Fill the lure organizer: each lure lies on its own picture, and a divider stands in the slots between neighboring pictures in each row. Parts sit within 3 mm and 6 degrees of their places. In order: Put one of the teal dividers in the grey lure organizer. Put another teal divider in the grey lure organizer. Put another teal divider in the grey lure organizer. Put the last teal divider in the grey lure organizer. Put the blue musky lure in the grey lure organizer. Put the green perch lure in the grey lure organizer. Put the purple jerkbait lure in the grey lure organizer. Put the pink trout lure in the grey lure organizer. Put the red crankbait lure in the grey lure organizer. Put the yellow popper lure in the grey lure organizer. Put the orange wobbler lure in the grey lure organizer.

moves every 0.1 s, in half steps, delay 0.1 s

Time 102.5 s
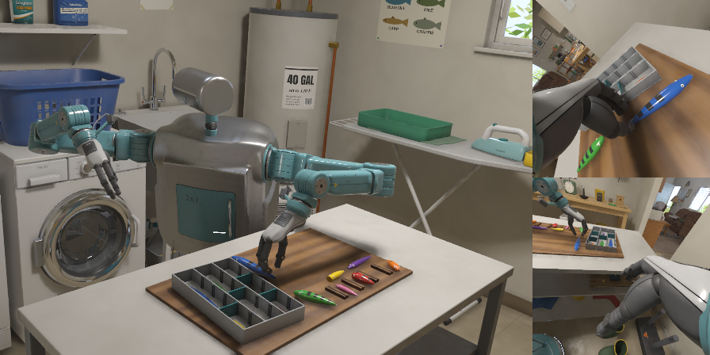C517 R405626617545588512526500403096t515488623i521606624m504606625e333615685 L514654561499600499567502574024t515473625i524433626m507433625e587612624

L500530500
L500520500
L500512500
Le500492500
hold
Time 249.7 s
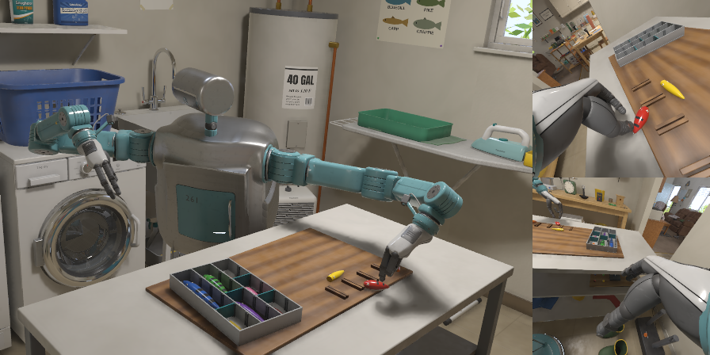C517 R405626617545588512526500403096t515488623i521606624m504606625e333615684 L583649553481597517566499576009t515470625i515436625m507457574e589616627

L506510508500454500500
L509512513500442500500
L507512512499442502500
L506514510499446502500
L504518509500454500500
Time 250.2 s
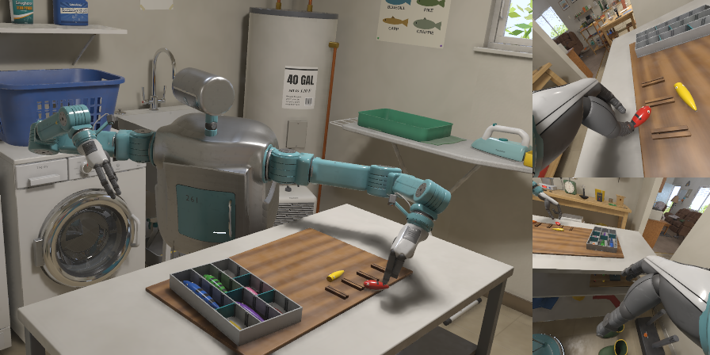C517 R405626617545588512526500403096t515488623i521606624m504606625e333615684 L584652555475597508529499596012t515472625i515434625m507457574e597618645

L502522507500472500500
L501526502
L502524501500498500500
L500518500
hold
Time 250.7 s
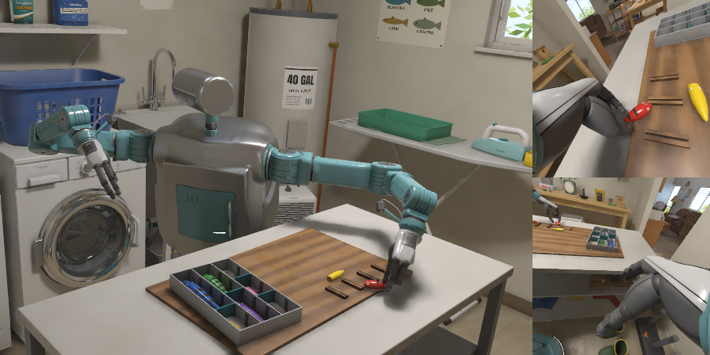C517 R405626617545588512526500403096t515488623i521606624m504606625e333615684 L585658556475597504512499599012t515472625i515434625m507457574e598618649

hold
hold
Lt500494500i500504500
hold
Lt500494500i500505500
Lt500494500i500505500
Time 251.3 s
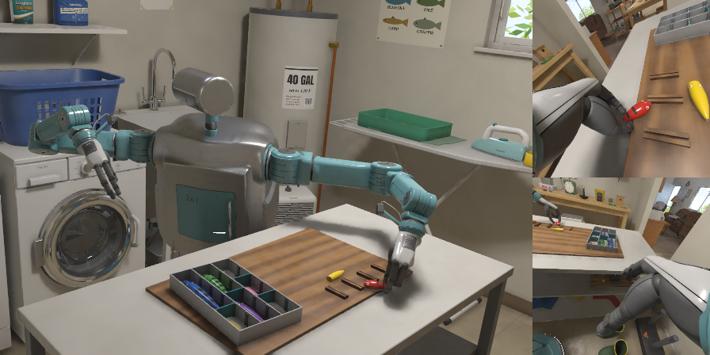C517 R405626617545588512526500403096t515488623i521606624m504606625e333615684 L585658556475597504512499599005t515467625i515438625m507457574e598618649

Lt500495500i500505500
Lt500495500i501505500
Lt501497499i501503499
Lt501494498i501506498m500500497
Lt501494497
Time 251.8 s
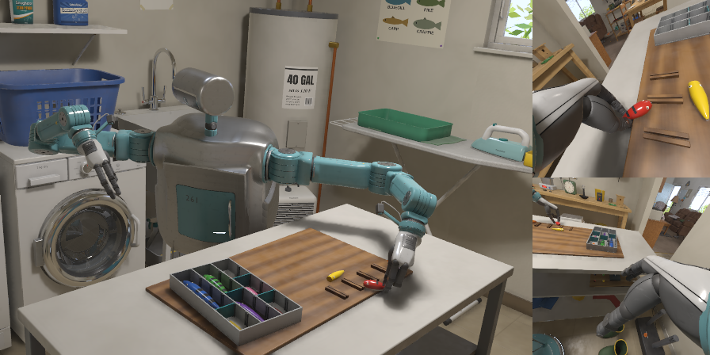C517 R405626617545588512526500403096t515488623i521606624m504606625e333615684 L585658556475597504512499599001t515465625i516440626m507457574e598618649

Lt501491497i501508498m500500497
Lm500500497
Lt500492498m500500497
Lm500500497
Lm500500497
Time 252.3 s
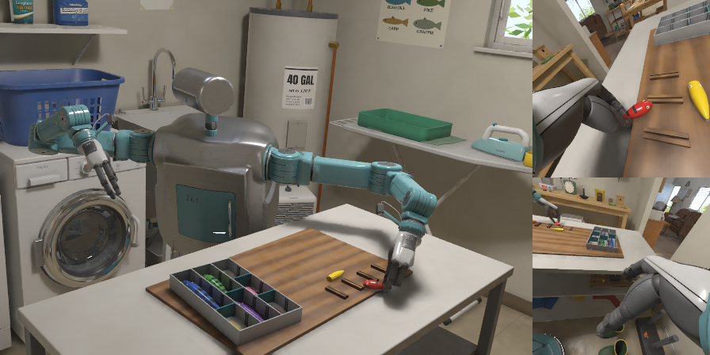C517 R405626617545588512526500403096t515488623i521606624m504606625e333615684 L585658556475597504512499599000t515464624i516441626m507456569e598618649

Lt501491498i501508498m500500497
hold
Lm500499498
hold
hold
hold
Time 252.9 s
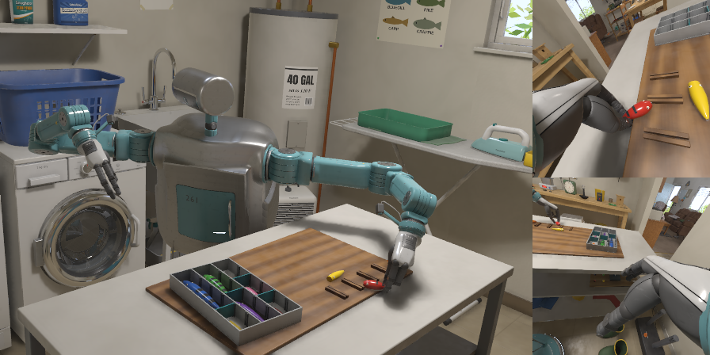C517 R405626617545588512526500403096t515488623i521606624m504606625e333615684 L585658556475597504512499599000t515463625i516441626m507455565e598618649

L499500498500506500500
L499500496500520500500
L498500493500530500500
L498500493500532500500
L496500493500532500500
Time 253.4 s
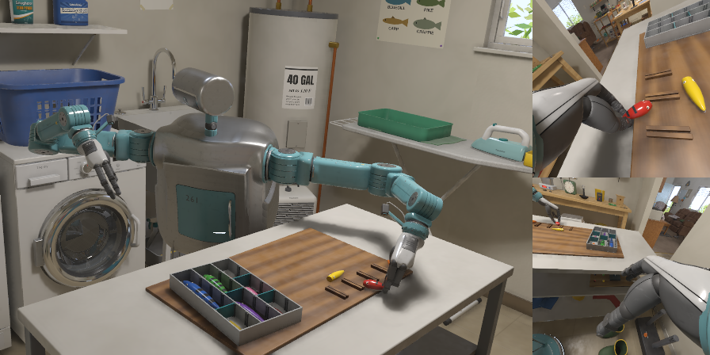C517 R405626617545588512526500403096t515488623i521606624m504606625e333615684 L584658555476597508530499596000t515463625i516441626m507455565e597618644

L496500493500532500500
L496502493500532500500
L495502495500532500500
L493500494500532500500
L493500494500532500500
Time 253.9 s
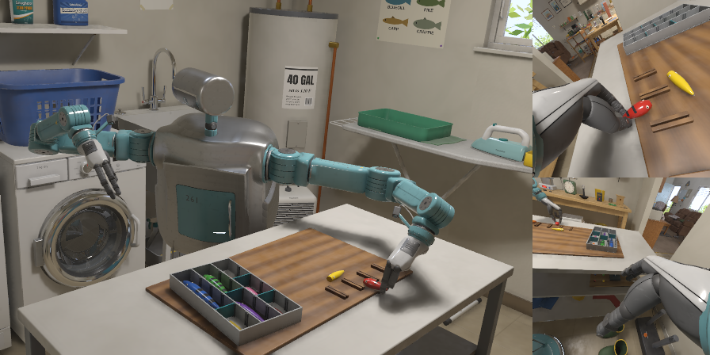C517 R405626617545588512526500403096t515488623i521606624m504606625e333615684 L583658554479597515556500583000t515463625i516441626m507455565e592618633

L495500495500526500500e481492464
hold
hold
hold
hold
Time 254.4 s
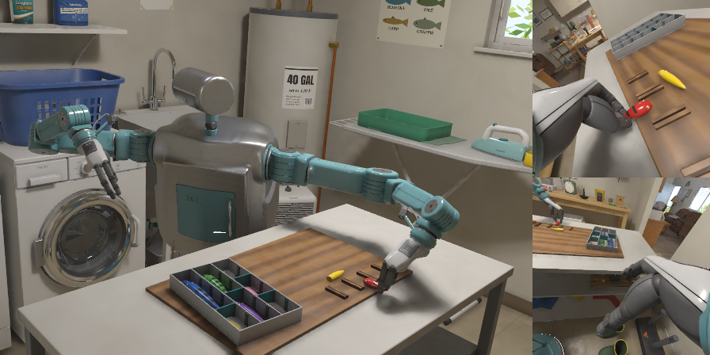C517 R405626617545588512526500403096t515488623i521606624m504606625e333615684 L583658553481597517565500576000t515463625i516441626m507455565e590617628

hold
Lt501494498i501507498
Lt500498499i500502499
Lt500501500i500499500
Lt500501500i500498500
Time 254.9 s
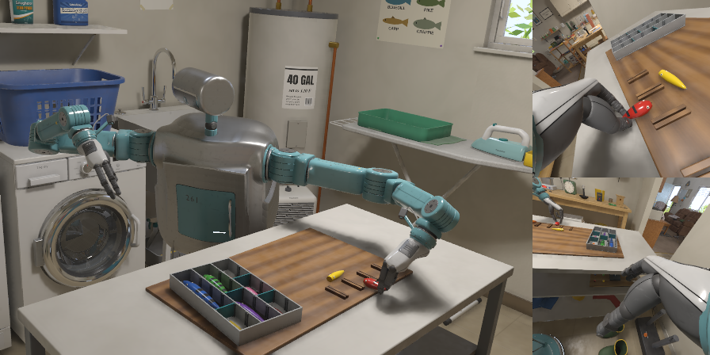C517 R405626617545588512526500403096t515488623i521606624m504606625e333615684 L583658553481597517565500576002t515465625i515440626m507455565e590617628

Lt500502500i500498500
Lt500502500i500498500
Lt500506500i499495500m500500501
Lt500506500m500500502
Lm500503505
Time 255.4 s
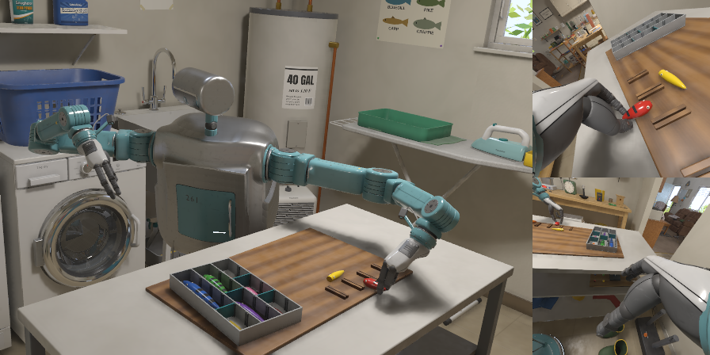C517 R405626617545588512526500403096t515488623i521606624m504606625e333615684 L583658553481597517565500576010t515471625i515435626m507455566e590617628

Li500499499m500502505
Lm499500503
Lm499500502
Lm500500502
Lm500500502
Lm500500502
Lm500500502
Lm500500502
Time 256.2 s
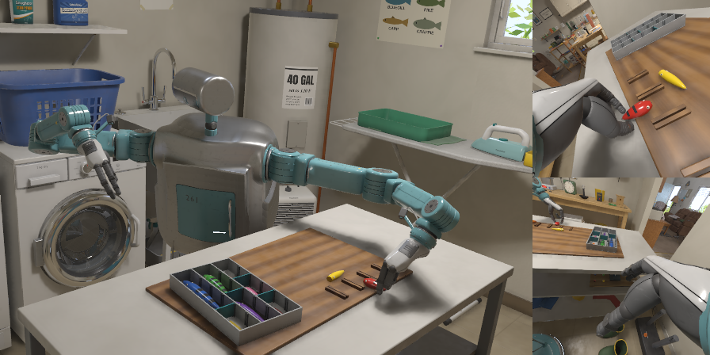C517 R405626617545588512526500403096t515488623i521606624m504606625e333615684 L583658553481597517565500576011t515472625i515434625m507457574e590617628

Lm500499502
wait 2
L498502499500504500500t500493499i500504500
L496502499500508500500
L496502499500510500500i500504500
L496502499500510500500t500496500i500505500
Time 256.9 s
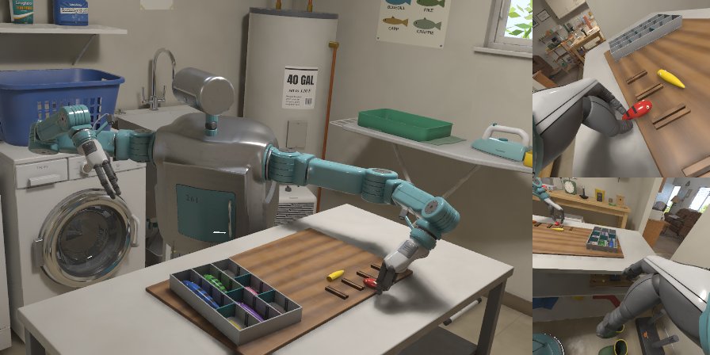C517 R405626617545588512526500403096t515488623i521606624m504606625e333615684 L582658553481597518569500572003t515466624i515438625m506456575e589617627

Lt500497500
Lt500497500i500505500
Lt500499499i500502499
Lt501496498i501505498m500500497
Lt501497499i501503499
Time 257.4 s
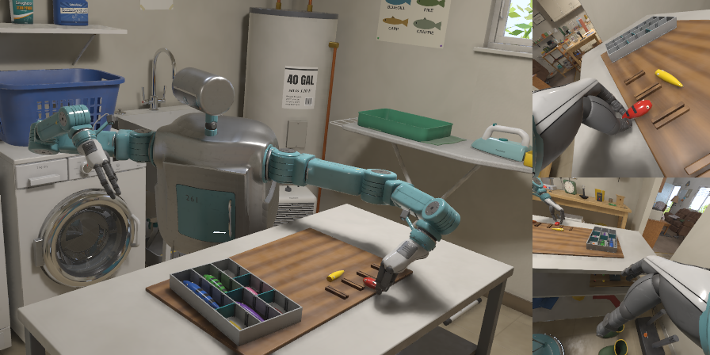C517 R405626617545588512526500403096t515488623i521606624m504606625e333615684 L582658553482597518571500571001t515465624i516441625m506456574e588617626

Lt501495499i501504499m500500497
Lm500500497
Lm500500497
L500494500m500500497
L500486500m500500497
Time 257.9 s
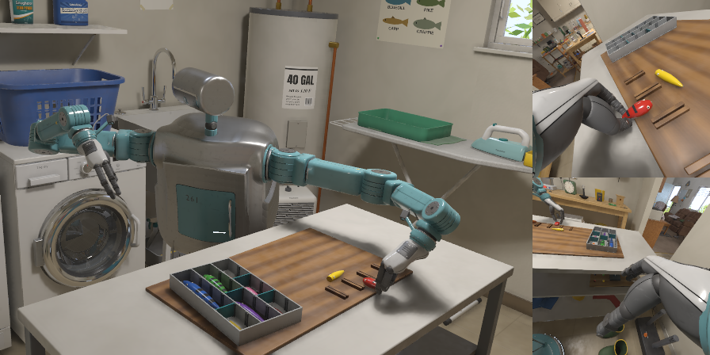C517 R405626617545588512526500403096t515488623i521606624m504606625e333615684 L582658553482597518570500571000t515464624i516441625m507456569e588617626

L498482499t500495499i500505499
L498484499i500504499m500500498
L500490500t500499500i500501500
Lt500502501i500498501m500500507
Lt500499501i500501501
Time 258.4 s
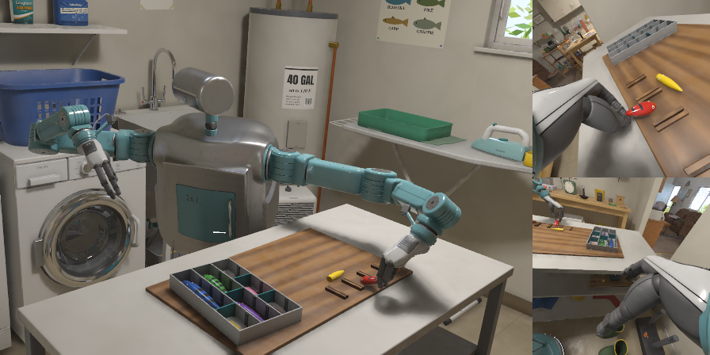C517 R405626617545588512526500403096t515488623i521606624m504606625e333615684 L582655553482597518570500571000t516461624i516445625m507456570e588617625

hold
Lt499497500i500504500
L500504500t500499500i500502500
L500512500t500495498i501506498m500500499
L500516500t501491497i502510497m500500497
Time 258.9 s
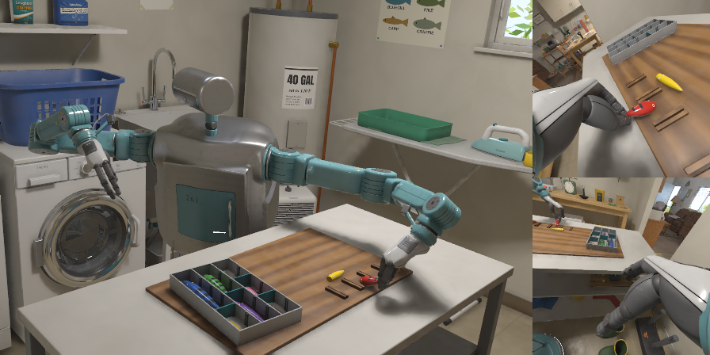C517 R405626617545588512526500403096t515488623i521606624m504606625e333615684 L582656553482597518571500571000t515458624i517448625m507456574e588617625

L500516500t501491497
L500510500m500500497
Lt501493498m500500497
Li501507497m500500497
L500500500m500500497
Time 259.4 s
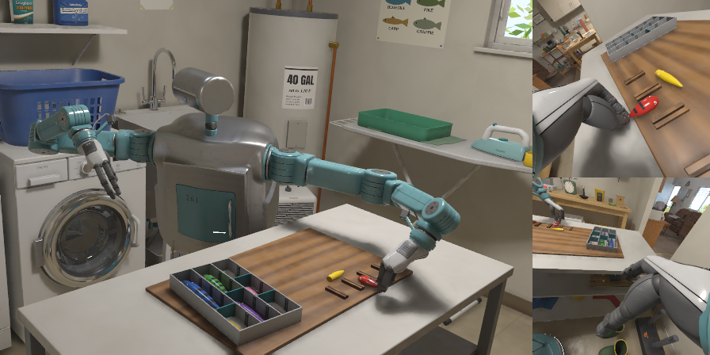C517 R405626617545588512526500403096t515488623i521606624m504606625e333615684 L582658553482597518570500571000t514457624i517449625m507456569e588618626

Li501508497m500500497
Lm500500497
Lt502492497m500500497
Lm500500497
Lt502493498i501508497
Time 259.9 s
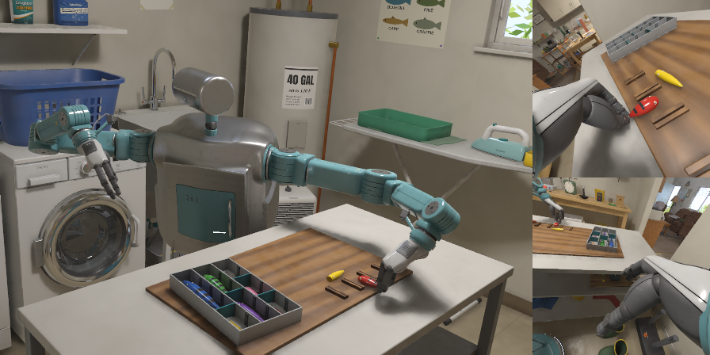C517 R405626617545588512526500403096t515488623i521606624m504606625e333615684 L582658553482597518570500571000t513457624i517448626m507456564e588618626

Lt502501500i500500499m500500502
Lt502514501i499487500m500501507
Lt502518500i498478501m500502508
Lt501519500i498483500m500501507
Lm499499505
Lm500499502
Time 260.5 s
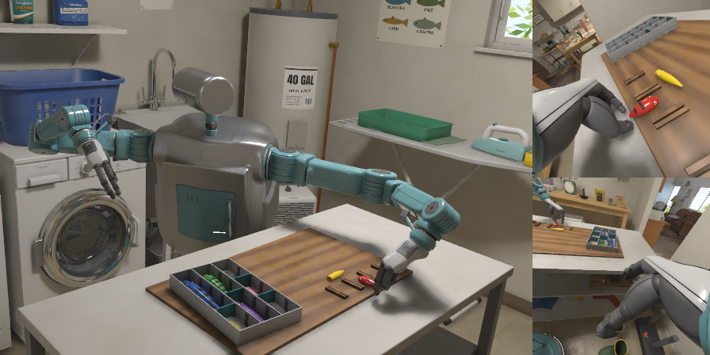C517 R405626617545588512526500403096t515488623i521606624m504606625e333615684 L582658553482597518570500571018t515476624i515429626m507457573e588618626

Lt500501501m500499501
hold
L500496500
L500488500
L500472500
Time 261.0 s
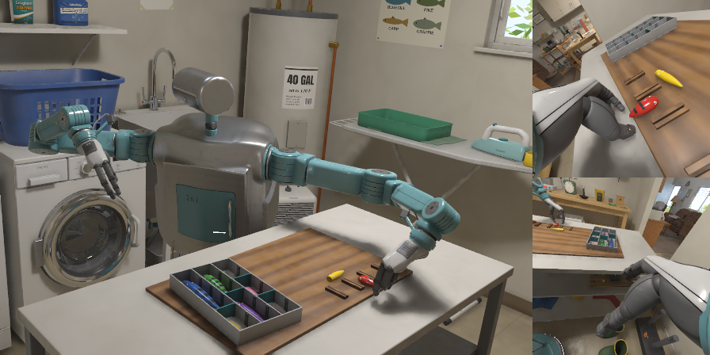C517 R405626617545588512526500403096t515488623i521606624m504606625e333615684 L582657553482597518571500571020t515477625i515428625m507456574e588617626

L500460500t500500499
L500460500
L498468499
hold
L500494500
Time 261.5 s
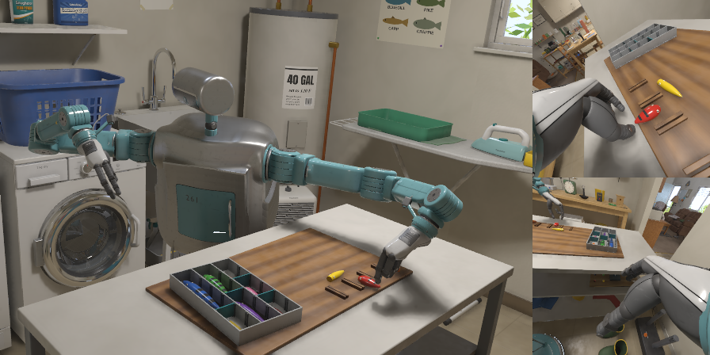C517 R405626617545588512526500403096t515488623i521606624m504606625e333615684 L582649553482597518570500571020t515477624i515428625m507456574e588615624

hold
hold
L488512513501498502500i500501500
L479524525505496504500t500498500i500503500
L481534524505496504500t500494499i501507499m500500498
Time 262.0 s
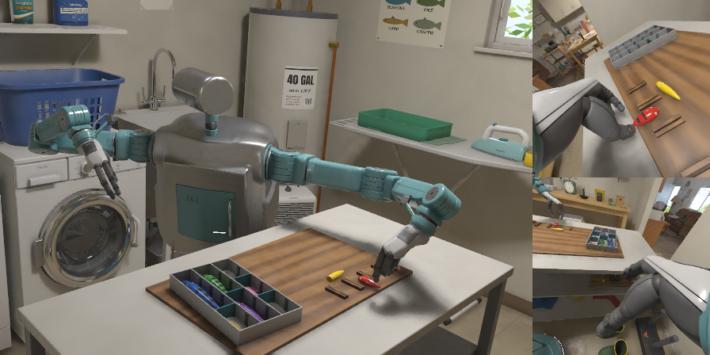C517 R405626617545588512526500403096t515488623i521606624m504606625e333615684 L579652556480596520569499572019t515477624i515430625m507456574e590616628

L489538511t500499500i500502500m499500500
L495534505t500501500i500499500m500500501
L499524502t500503501
L500512500
hold
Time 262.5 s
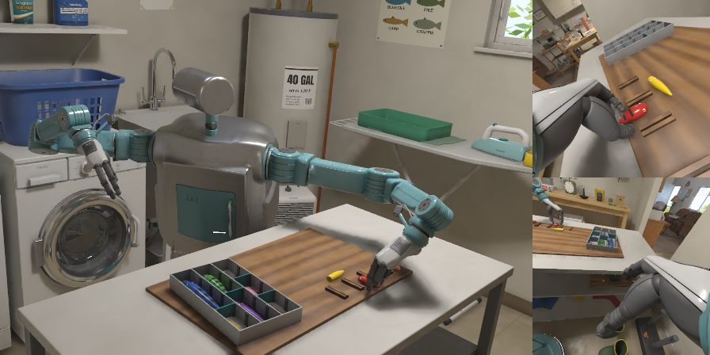C517 R405626617545588512526500403096t515488623i521606624m504606625e333615684 L578658557479596520569500573018t515476624i516430625m507456574e592618631

hold
Lt500495500i500504500
hold
Lt500494500i500504500
Lt500495500i500505500
Lt499495500
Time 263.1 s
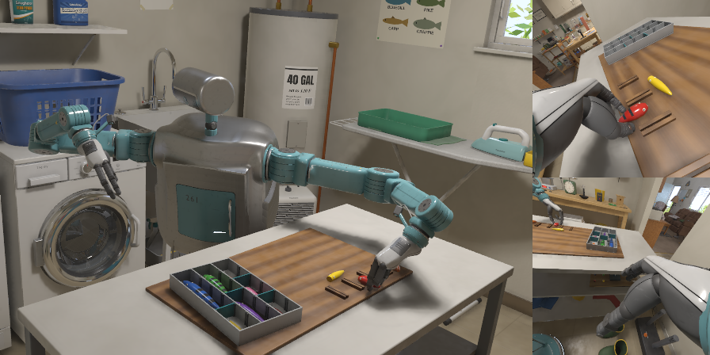C517 R405626617545588512526500403096t515488623i521606624m504606625e333615684 L578658557479596520569499573012t516473625i516435625m507456574e592618631

Lt499495500i500505500
Lt499494500i500505500
Lt499494499i500505500
Lt499497499i500502500
Lt500494498i501504498m500500499
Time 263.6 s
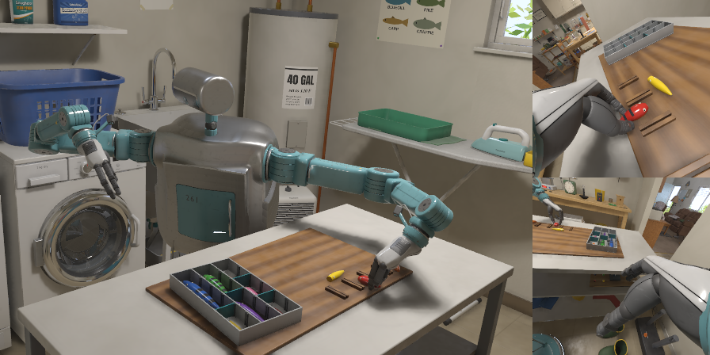C517 R405626617545588512526500403096t515488623i521606624m504606625e333615684 L578658557479596520569499573007t516470625i515439626m507456574e592618631

Lt500490497i502508497m500500497
hold
L501496498i501507498m500500497
L501490498m500500497
L500484500t500493498i500506498m500500497
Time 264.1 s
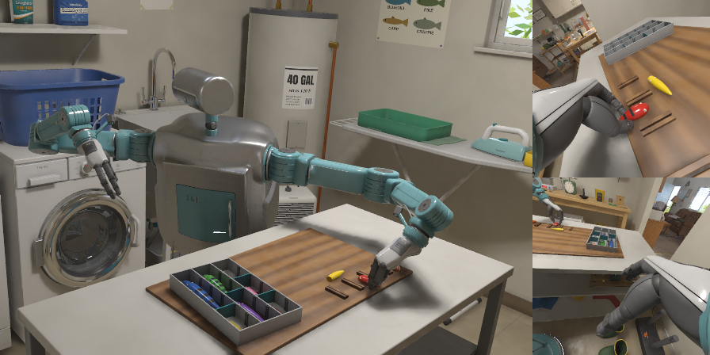C517 R405626617545588512526500403096t515488623i521606624m504606625e333615684 L578657557479596520569499573005t515468624i516440625m507456571e591618631

L499484502t500495499i500503499m500500497
L500488500t500496499m500500497
hold
Lt501496499m500500499
hold
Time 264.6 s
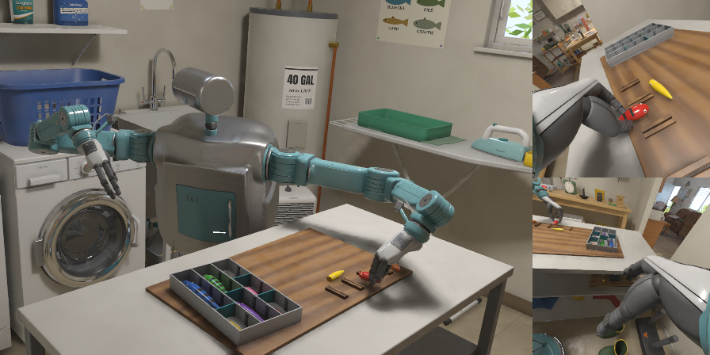C517 R405626617545588512526500403096t515488623i521606624m504606625e333615684 L578655557479596520569500572005t515468624i516440625m507456567e591618631

hold
L500476500
L496450499
L484432491497500497500
L466430480493502494500
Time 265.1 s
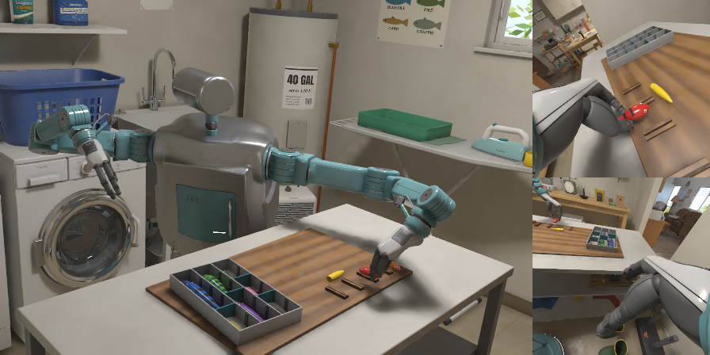C517 R405626617545588512526500403096t515488623i521606624m504606625e333615684 L577646556480596519569500573005t516468624i516440625m507456567e591616629

L433450463487504486500
L405476447482504481500
L390492441477506479500e483490472
L386498438477506479500e476484466
L386498438475506479500
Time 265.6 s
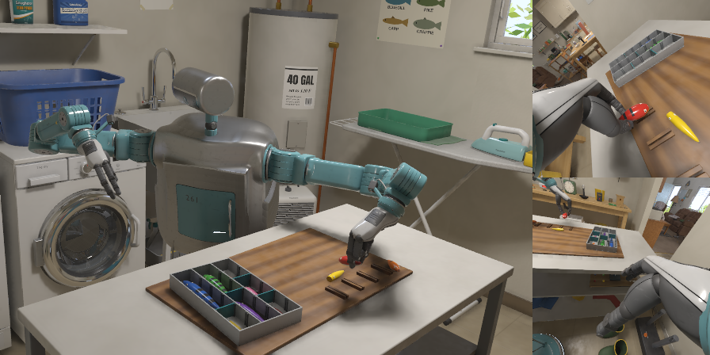C517 R405626617545588512526500403096t515488623i521606624m504606625e333615684 L554639543497600504572500569005t516468624i516440625m507456567e586612622

L386500438475508479500t501494499i501505499
L388502438475508479500i501506498m500500499
L394502442476506481500t501493498i501507498m500500498
L404500449478506483500t500492498i501508498
L421500456481504486500m500499498
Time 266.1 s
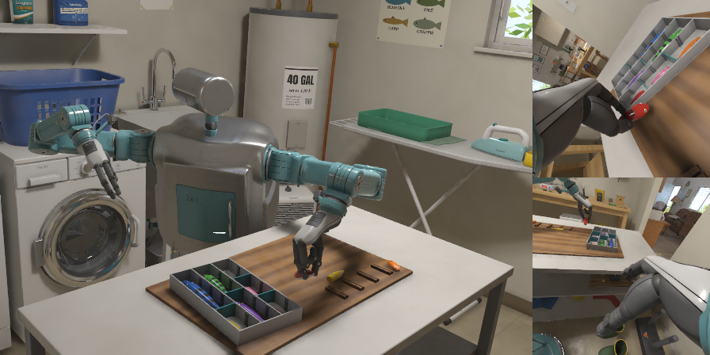C517 R405626617545588512526500403096t515488623i521606624m504606625e333615684 L526639526515597482576500565005t516468624i516440625m507456566e573610608

L441502467486502490500t500494498i501506498m500499498
L461502477489502493500t500496499i500504499m500500499
L480500488t500497499i500503499m500501501
L495500496m500501503
hold
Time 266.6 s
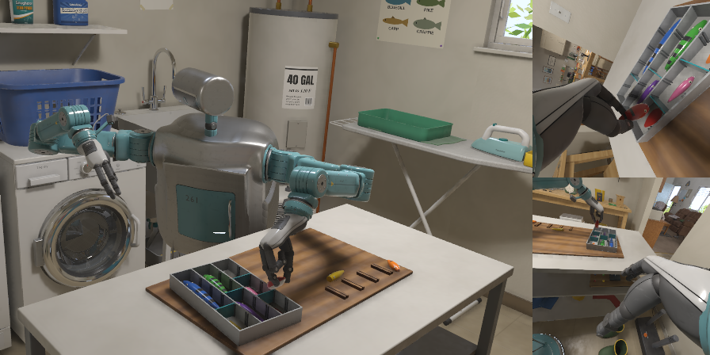C517 R405626617545588512526500403096t515488623i521606624m504606625e333615684 L517639521520595475577501564005t516468624i516440625m507456565e567609604

hold
L501514498
L501528498501498502500
L501534498501498504500
L501530498e504506501
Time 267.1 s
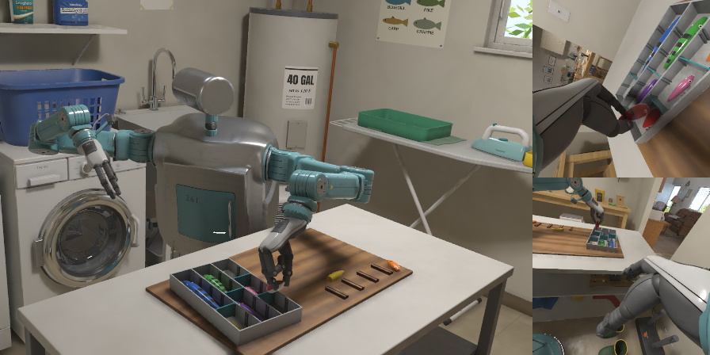C517 R405626617545588512526500403096t515488623i521606624m504606625e333615684 L517643520519595475577501564005t516468624i516440625m507456567e567611604

L500526500
L500522500
L500522500
L500516500
hold
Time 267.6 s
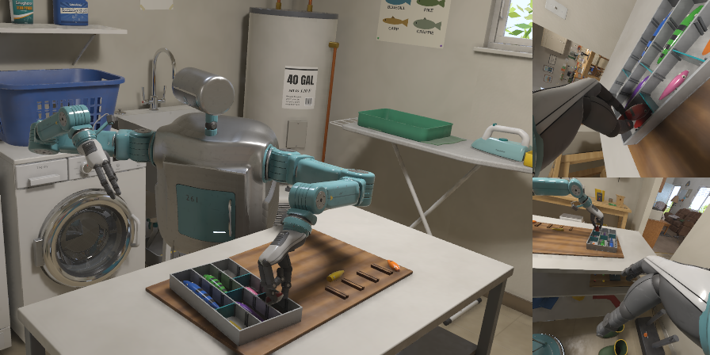C517 R405626617545588512526500403096t515488623i521606624m504606625e333615684 L517649520518595475577502564005t516468624i516440625m507456567e568613604

hold
L500500500
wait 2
Lt500498500i500502500
Lt499500500i500501500
Lt500501500i500499500
Lt500503500i500497500
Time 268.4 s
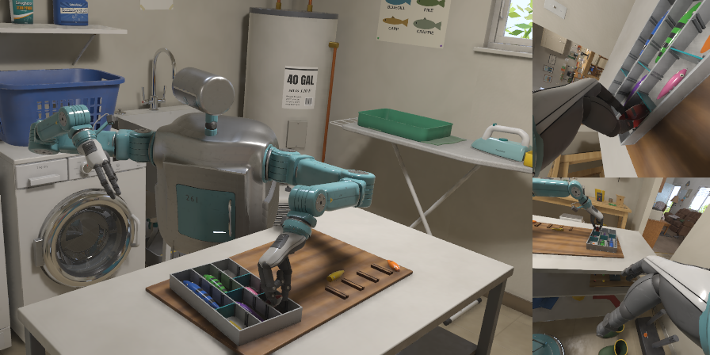C517 R405626617545588512526500403096t515488623i521606624m504606625e333615684 L517650520518595475577502564005t515468624i516440625m507456567e568613604

Li500496500
Lt500503500i499495500m500500502
Lm499499503
Lm499499504
Li500499500m500500502
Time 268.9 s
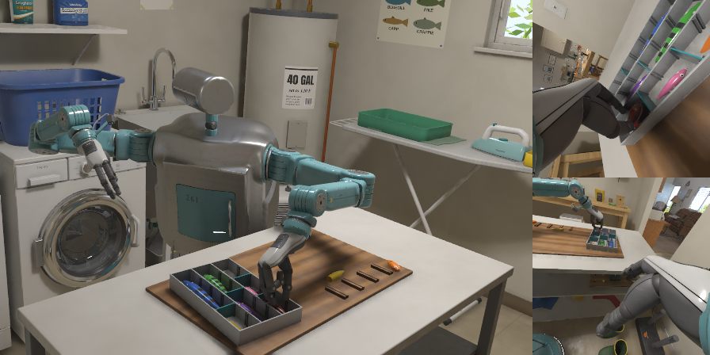C517 R405626617545588512526500403096t515488623i521606624m504606625e333615684 L517650520518595475577502564011t515472624i515435625m506456569e568613604

Lm500500502
L500498500m500500502
L500492500
L497480497
L491470494m500500501
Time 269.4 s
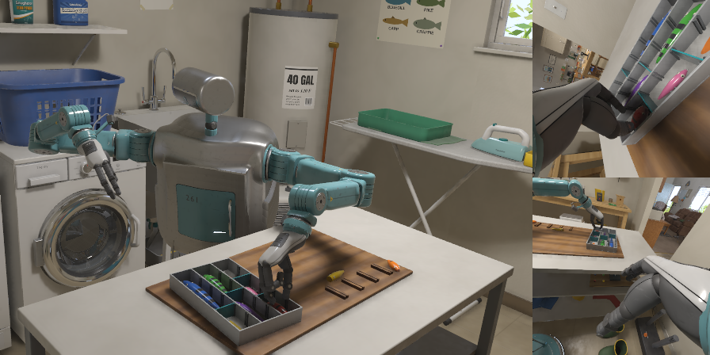C517 R405626617545588512526500403096t515488623i521606624m504606625e333615684 L517648520518595475577502564012t515472624i515434625m506456572e568612604

L486470490m500500501
L481482485
L481492485m500500501
hold
Lm500501501
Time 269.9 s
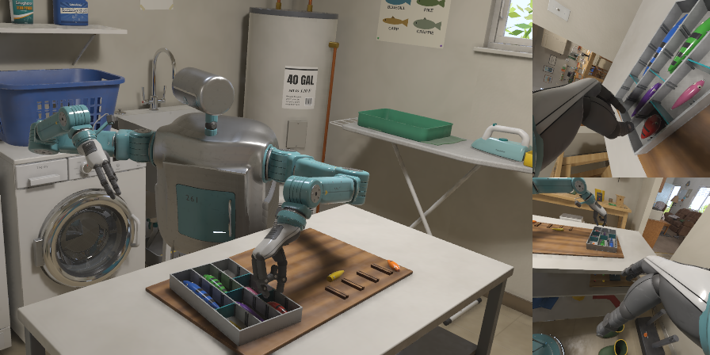C517 R405626617545588512526500403096t515488623i521606624m504606625e333615684 L513644517518595475577502564012t515472624i515434625m506456573e563610601

hold
hold
L502502499500486500500t500497500i500503500
L504502499501470498500t500495500i500505500
L508502500501454498500i500505500
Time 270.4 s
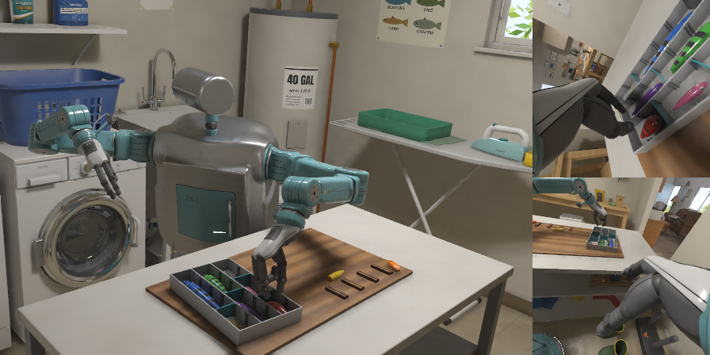C517 R405626617545588512526500403096t515488623i521606624m504606625e333615684 L514644517521595477570502572008t515470624i515436626m506457574e563610601

L510504501501444498500t500495500i501505500e488480497
L512506501501438498500t500496500i501505500
L513504499499436498500t500496500i501505500
L513504499501434498500t499496500i500505500
L513504497501434498500t499495500i500505500
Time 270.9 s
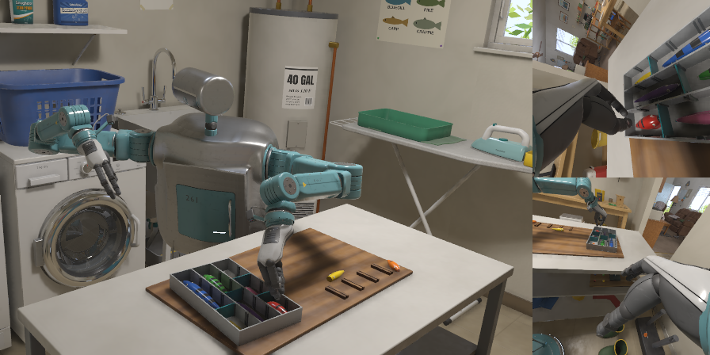C517 R405626617545588512526500403096t515488623i521606624m504606625e333615684 L517645518531595493521501598000t515464624i516443626m506457574e557606599

L513504499501434498500t500495500i501506500
L515506500501436498500t500495500
L515506500501436498500t501497499i501504499
L515504498501438498500t501492497i501508497m500500499e434494482
L513504499501444498500t501493498m500500497
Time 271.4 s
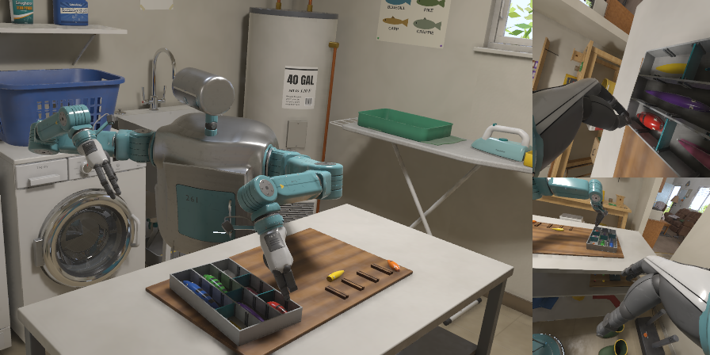C517 R405626617545588512526500403096t515488623i521606624m504606625e333615684 L522646518531594514458500591000t515459624i517448625m506457574e542605593

L511502499500454500500t500495499i500505499
L508504500502466501500m500500497
L506502500502476499500m500500497
L504500501501488498500t501496498
L502500501
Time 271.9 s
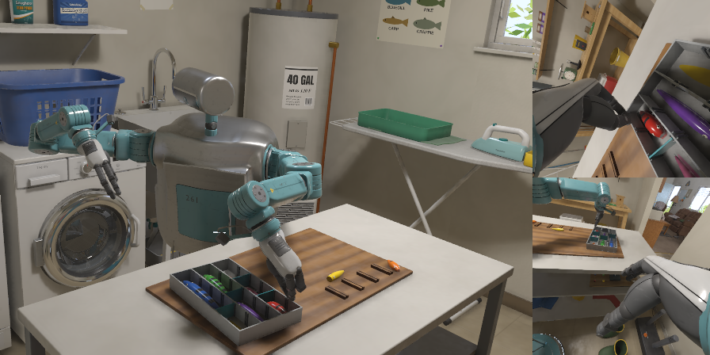C517 R405626617545588512526500403096t515488623i521606624m504606625e333615684 L523647519527594522438499578000t515459624i516448626m506457569e531606591

hold
L500500500500500500500i501504499
Lt500496499
L498508499
L498518499
L498524499
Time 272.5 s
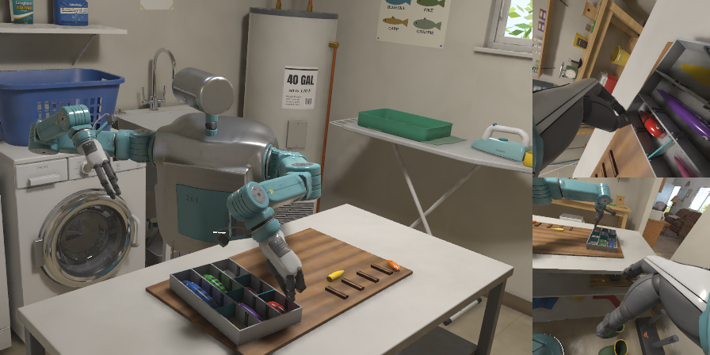C517 R405626617545588512526500403096t515488623i521606624m504606625e333615684 L523648519527594522438499578000t515460624i517449626m506457569e531607591

L500520500
L500516500
L500514500t501496499
L500512500t501497498
L500510500i501503499
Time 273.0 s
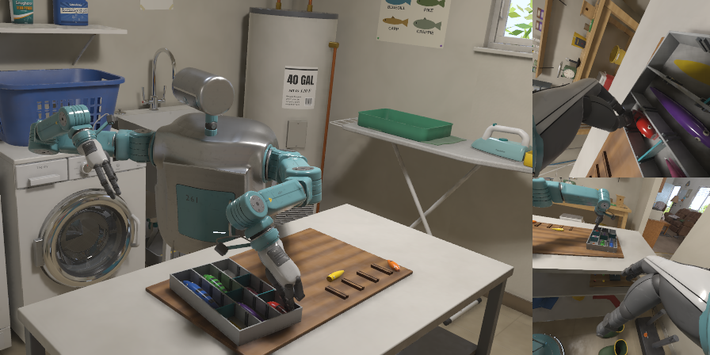C517 R405626617545588512526500403096t515488623i521606624m504606625e333615684 L523653519527594522438500578000t515460624i517449626m506457569e532609591

L498508499
L497504497t500496499
L495502496
L495500496
L497496497t500496499i500500499
